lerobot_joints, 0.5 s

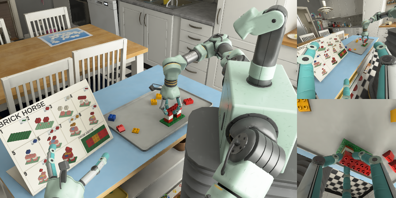R joints 44 83 -61 131 -134 96 -37, 307 -395 894, 0 1 -100, -57 -82 -1, 30, tips 0 -19 145, 21 13 146, -21 13 146. L joints 33 39 2 93 -96 109 -155, 486 232 1116, 11 -98 -14, -91 -16 38, 142, tips 0 82 147, 71 -41 147, -71 -41 147. Torso joints 399. Base. Camera 203 729 1676, 15 -83 -54, -98 -19 1
{"right_j1.pos": 43.8, "right_j2.pos": 83.4, "right_j3.pos": -60.8, "right_j4.pos": 130.7, "right_j5.pos": -133.8, "right_j6.pos": 96.0, "right_j7.pos": -37.4, "right_grip.pos": 21, "right_thumb_x.pos": 0.0, "right_thumb_y.pos": -19.2, "right_thumb_z.pos": 145.5, "right_index_x.pos": 21.0, "right_index_y.pos": 12.9, "right_index_z.pos": 145.6, "right_middle_x.pos": -21.0, "right_middle_y.pos": 13.5, "right_middle_z.pos": 145.7, "left_j1.pos": 33.1, "left_j2.pos": 38.8, "left_j3.pos": 2.4, "left_j4.pos": 93.0, "left_j5.pos": -96.4, "left_j6.pos": 108.7, "left_j7.pos": -154.7, "left_grip.pos": 100, "left_thumb_x.pos": 0.0, "left_thumb_y.pos": 82.0, "left_thumb_z.pos": 146.6, "left_index_x.pos": 71.1, "left_index_y.pos": -41.0, "left_index_z.pos": 146.5, "left_middle_x.pos": -71.1, "left_middle_y.pos": -41.0, "left_middle_z.pos": 146.5, "t1.pos": 399.0, "forward.pos": 0.0, "left.pos": 0.0, "turn_left.pos": 0.0}

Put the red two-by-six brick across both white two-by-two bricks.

{"right_j1.pos": 43.1, "right_j2.pos": 84.0, "right_j3.pos": -61.0, "right_j4.pos": 130.3, "right_j5.pos": -133.3, "right_j6.pos": 94.5, "right_j7.pos": -37.6, "right_grip.pos": 10, "right_thumb_x.pos": 0.0, "right_thumb_y.pos": -15.9, "right_thumb_z.pos": 144.2, "right_index_x.pos": 4.9, "right_index_y.pos": 8.6, "right_index_z.pos": 138.9, "right_middle_x.pos": -4.3, "right_middle_y.pos": 8.8, "right_middle_z.pos": 139.5, "left_j1.pos": 33.1, "left_j2.pos": 38.7, "left_j3.pos": 2.4, "left_j4.pos": 93.1, "left_j5.pos": -96.4, "left_j6.pos": 108.7, "left_j7.pos": -154.6, "left_grip.pos": 100, "left_thumb_x.pos": 0.0, "left_thumb_y.pos": 82.0, "left_thumb_z.pos": 146.6, "left_index_x.pos": 71.1, "left_index_y.pos": -41.0, "left_index_z.pos": 146.5, "left_middle_x.pos": -71.1, "left_middle_y.pos": -41.1, "left_middle_z.pos": 146.5, "t1.pos": 398.9, "forward.pos": -0.1, "left.pos": -0.1, "turn_left.pos": 0.0}
